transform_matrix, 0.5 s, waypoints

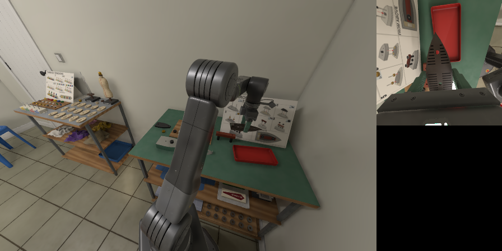R 361 -484 185, 1 1 -100, -90 44 0, 66. Camera -86 -27 603, 77 -23 -60, -28 -96 0
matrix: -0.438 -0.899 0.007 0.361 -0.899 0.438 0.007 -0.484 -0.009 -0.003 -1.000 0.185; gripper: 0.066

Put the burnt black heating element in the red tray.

matrix: -0.418 -0.909 -0.001 0.292 -0.909 0.418 0.002 -0.531 -0.002 0.002 -1.000 0.091; gripper: 0.056
